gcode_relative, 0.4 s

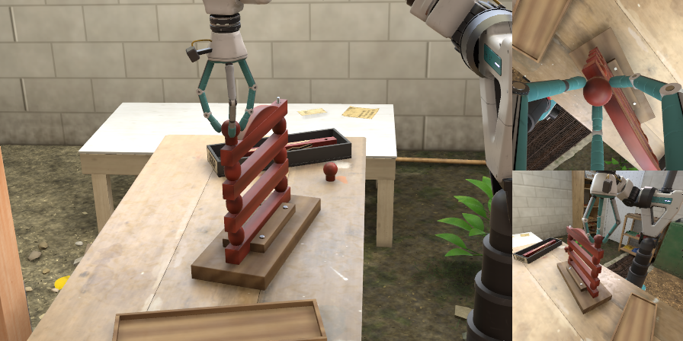R 571 -99 1055, 0 0 -100, 16 -99 0, 36, tips 0 -24 198, 20 13 199, -22 12 200. Base. Camera 494 1457 1612, 2 -92 -39, -100 0 -4

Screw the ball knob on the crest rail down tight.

G91 G1 X0.0 Y0.0 Z0.0 A0.0 B0.0 C0.0 S53.8
M100 (thumb) 0.0 -11.0 1.2
M100 (index) 7.6 4.1 0.3
M100 (middle) -8.2 5.1 0.2
